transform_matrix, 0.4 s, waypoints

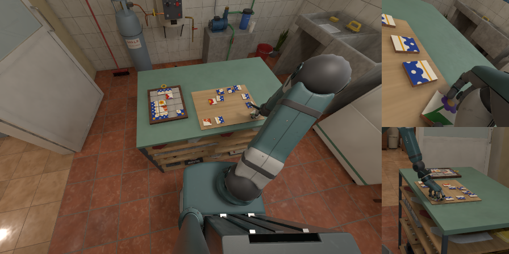R 513 -276 13, 14 12 -98, 67 -74 0, 29, tips 16 17 109, 17 77 109, 6 45 63. Base. Camera 7 172 723, 50 -1 -87, -2 -100 0
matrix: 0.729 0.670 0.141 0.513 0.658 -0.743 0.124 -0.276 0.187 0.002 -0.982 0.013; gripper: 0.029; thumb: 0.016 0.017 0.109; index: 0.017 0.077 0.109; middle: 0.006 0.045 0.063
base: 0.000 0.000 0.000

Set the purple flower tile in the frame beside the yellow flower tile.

matrix: 0.729 0.670 0.137 0.513 0.659 -0.742 0.123 -0.275 0.184 0.000 -0.983 0.016; thumb: 0.018 0.017 0.109; index: 0.017 0.076 0.109; middle: 0.007 0.045 0.063
base: 0.000 0.000 0.001
